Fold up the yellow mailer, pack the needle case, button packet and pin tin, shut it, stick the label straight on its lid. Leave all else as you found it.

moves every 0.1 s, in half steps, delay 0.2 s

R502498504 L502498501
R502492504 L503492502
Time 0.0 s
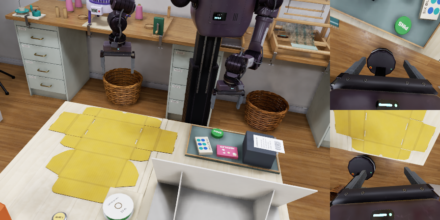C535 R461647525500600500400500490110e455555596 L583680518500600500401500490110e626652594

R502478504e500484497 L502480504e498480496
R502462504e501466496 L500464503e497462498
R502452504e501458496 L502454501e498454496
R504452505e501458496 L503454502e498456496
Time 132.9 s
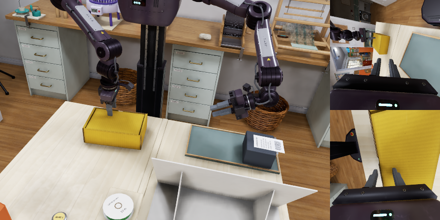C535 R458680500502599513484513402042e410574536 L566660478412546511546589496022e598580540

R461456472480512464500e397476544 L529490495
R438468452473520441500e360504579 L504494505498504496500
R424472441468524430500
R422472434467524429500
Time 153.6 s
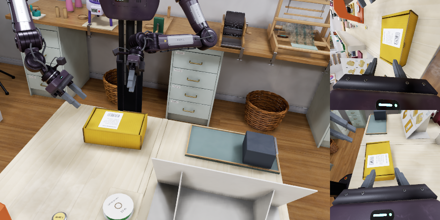C535 R433658480574567489488498401055e357576554 L477655504492567426507574566045e560626587

hold
hold
hold
hold
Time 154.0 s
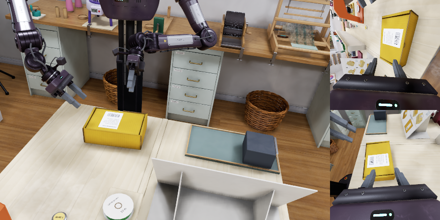C535 R433658480574567489488498401055e357576554 L477655504492567426507574567045e560626587

hold
hold
hold
hold
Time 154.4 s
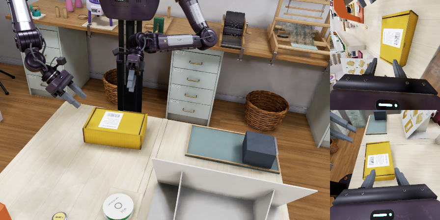C535 R433658480574567489488498401055e357576554 L477655504492567426507574566045e560626587

hold
hold
hold
hold
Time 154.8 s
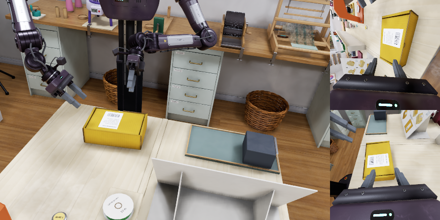C535 R433658480574567489488498401055e357576554 L477655504492567426507574566045e560626587

done
